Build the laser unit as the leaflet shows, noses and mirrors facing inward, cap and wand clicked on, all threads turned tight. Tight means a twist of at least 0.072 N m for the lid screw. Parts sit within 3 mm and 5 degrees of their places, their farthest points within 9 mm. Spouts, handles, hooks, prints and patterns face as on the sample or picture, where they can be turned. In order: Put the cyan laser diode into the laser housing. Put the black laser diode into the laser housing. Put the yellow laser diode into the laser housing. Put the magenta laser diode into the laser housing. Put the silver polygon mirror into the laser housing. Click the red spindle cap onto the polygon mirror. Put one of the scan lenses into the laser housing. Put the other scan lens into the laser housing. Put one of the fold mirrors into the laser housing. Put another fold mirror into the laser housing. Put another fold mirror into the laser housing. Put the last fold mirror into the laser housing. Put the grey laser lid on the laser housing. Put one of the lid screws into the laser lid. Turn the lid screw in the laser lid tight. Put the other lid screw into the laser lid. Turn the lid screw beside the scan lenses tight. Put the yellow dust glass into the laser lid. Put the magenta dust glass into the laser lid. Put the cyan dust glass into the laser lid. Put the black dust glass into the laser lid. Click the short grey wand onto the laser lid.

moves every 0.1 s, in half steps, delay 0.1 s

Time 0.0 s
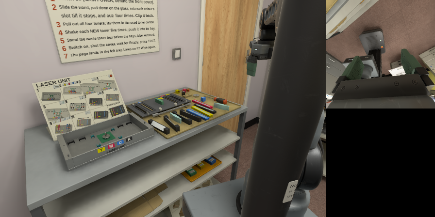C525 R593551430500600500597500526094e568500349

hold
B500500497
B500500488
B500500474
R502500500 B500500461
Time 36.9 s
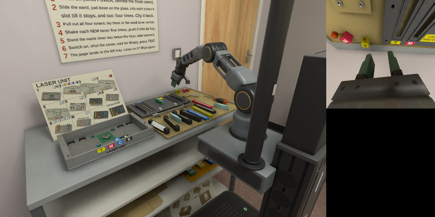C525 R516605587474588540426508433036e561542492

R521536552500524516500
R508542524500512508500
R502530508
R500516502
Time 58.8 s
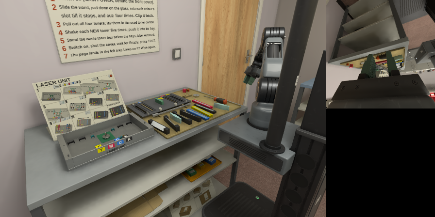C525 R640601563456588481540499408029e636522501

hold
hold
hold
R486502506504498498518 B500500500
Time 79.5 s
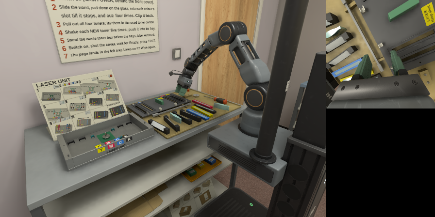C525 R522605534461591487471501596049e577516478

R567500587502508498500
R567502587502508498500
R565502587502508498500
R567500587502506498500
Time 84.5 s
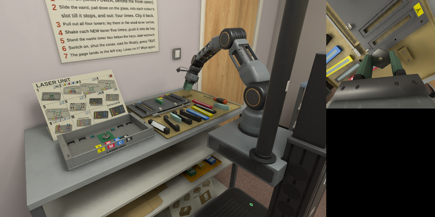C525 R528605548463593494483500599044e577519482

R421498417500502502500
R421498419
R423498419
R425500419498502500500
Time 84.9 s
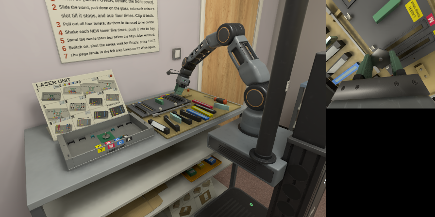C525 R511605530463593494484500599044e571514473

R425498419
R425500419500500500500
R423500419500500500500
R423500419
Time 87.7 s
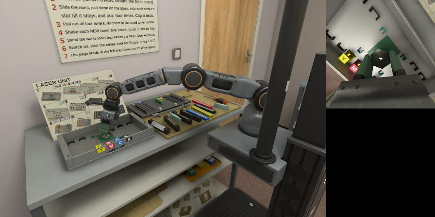C525 R423613436463593496490501599044e525553436

hold
R502502500
R502508500
R500514500
R500518500
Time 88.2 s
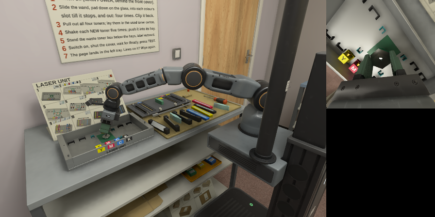C525 R423614436463593496490501599044e525553436

R500518500
R502518500
R500518500
R500516500
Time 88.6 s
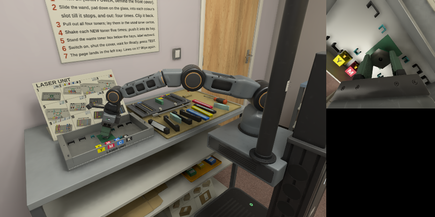C525 R423618436463593496490501599044e525555436

R500512500
R502506500
hold
R500500500
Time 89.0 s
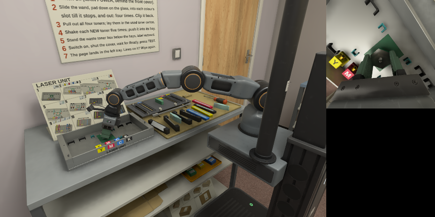C525 R423620436463593496490501599044e524555436

hold
hold
R500500500500500500510
R500500500500500500509
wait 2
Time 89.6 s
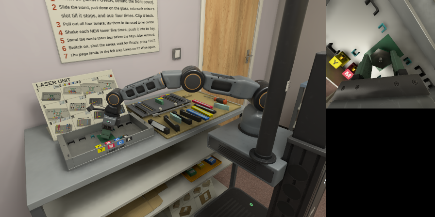C525 R423620436463593495490501599054e524556436

hold
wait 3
R500484502
R502464502
R506442508502498500500
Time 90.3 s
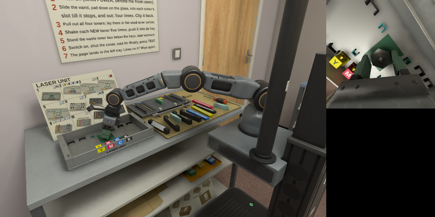C525 R423618436463593495490501599053e525554436

R512434518504496498492
R529446542506492498500
R545468563510488496500
R557484583514484494500
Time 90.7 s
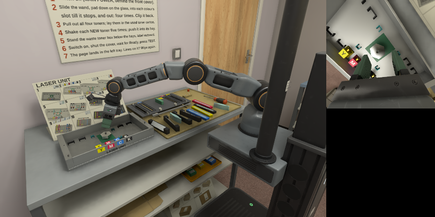C525 R428606443464593497485497599053e530542439

R563496589516482492500
R565500593516482492492
R563500593516482494500
R563500591516482492492
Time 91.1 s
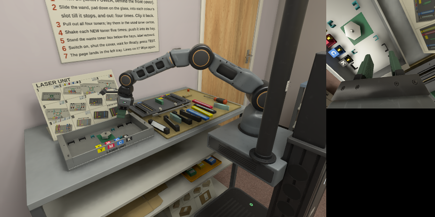C525 R441605462468595504471487595038e537531447

R565500593516480492500
R565500591516480492500
R565500593516482490500
R565500593516482490500
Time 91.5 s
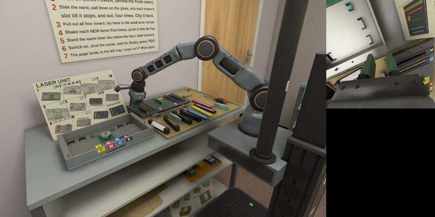C525 R455605483473596511457478587030e544525454

R563500593514482490500
R563500593514482490500
R565498593514480490500
R565500591514480488500
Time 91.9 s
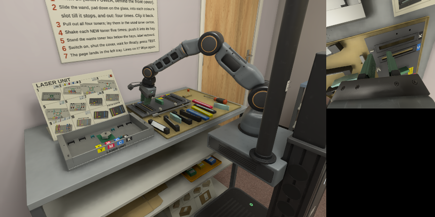C525 R469605503478596518443473578030e550522461

R565500593514482488500
R565500593514482488500
R565498593514482488500
R563498593514482488500
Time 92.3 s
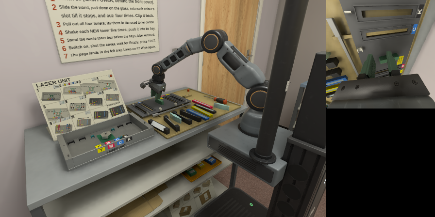C525 R484605524483595524430471565030e555521468

R563500591512482488500
R563500591512482488500
R563500593512482488500
R565500595512482486500
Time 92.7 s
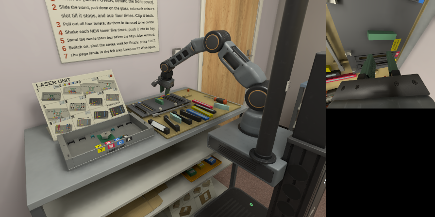C525 R498605544488594531419472552030e559523476

R565498593512482486500
R565498591512480486500
R563498591512482486500
R563500591512482486500
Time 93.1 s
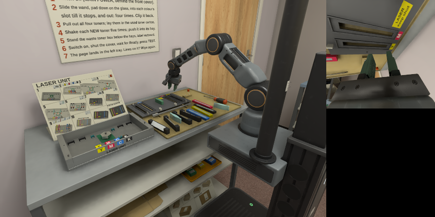C525 R512605564493592537410478537030e564528484

R565500593512482484500
R565500593510482484500
R565500593510482484500
R565500593510484484500
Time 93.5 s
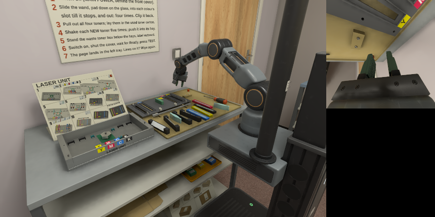C525 R526605585498590544404486523030e568537494

R563500591510484486500
R557510583510484486500
R549522571508486488500
R531536546506492492500
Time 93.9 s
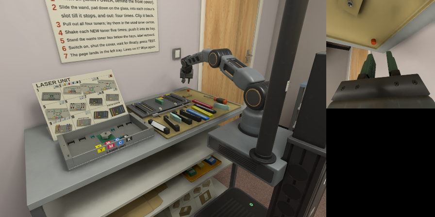C525 R539606604502587550401496510030e572552503

R514542524504496496500
R504532510
R500514502
R500504500
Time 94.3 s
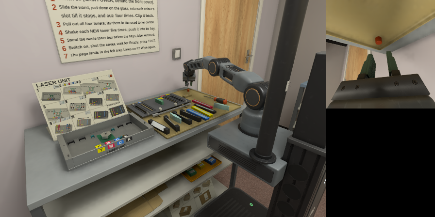C525 R543613609503586551400499507030e572559505

hold
hold
R500508498
R498518498
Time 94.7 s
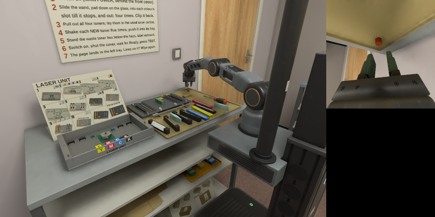C525 R543614609503586552400499507030e572559505

R498534500
R500544500
R500538500
R500526500
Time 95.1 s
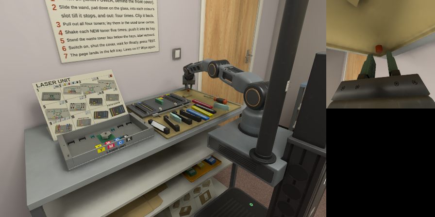C525 R542621608503586551400499507030e572563506

hold
R500502500
R500500500500500500470
hold
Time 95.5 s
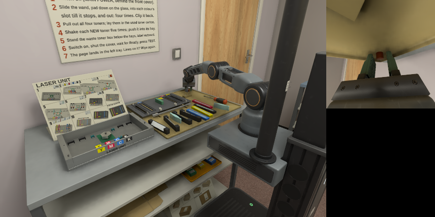C525 R542624608503586552400499507030e572564506

hold
hold
hold
hold
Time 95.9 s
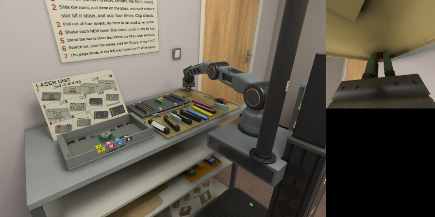C525 R542624608503586552400499507016e572564506

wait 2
R500490500
R500476500
R500448500
R500426496500502500500
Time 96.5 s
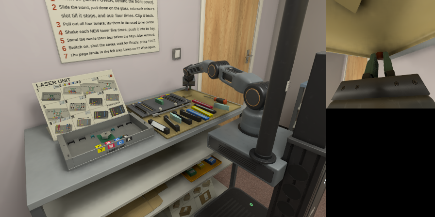C525 R542618609503586552400499507016e572561505

R496420480498512500500
R487434460498524500500
R477460432498540500500
R471482408498554498500
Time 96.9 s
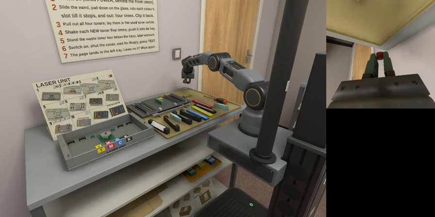C525 R540604600511586549403498525016e569547500

R466494396498562498500
R464500395500566500500
R462502393500566500500
R458502391498566500500
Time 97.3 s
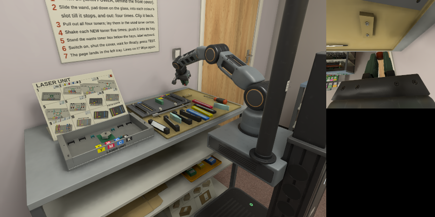C525 R532604577533586539425498566016e562538491

R456502393498568500500
R454502393498568498500
R452502395498566500500
R450502395498566500500
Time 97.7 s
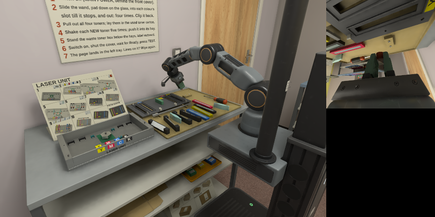C525 R522604554547586518466499594016e554538485

R448502395498566500500
R446502397500566500500
R442502399500566500500
R440502399498566502500
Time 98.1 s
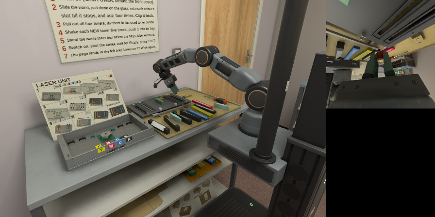C525 R511603532550586494515498599016e548540480

R436502401498568502500
R437502403498568500500
R435502403498566500500
R431502403498566502500
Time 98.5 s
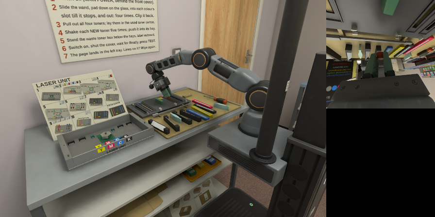C525 R497604510541586470561499580016e543542476

R431502407500566502500
R429500411498566502500
R425500411498566502500
R423502413500566502500
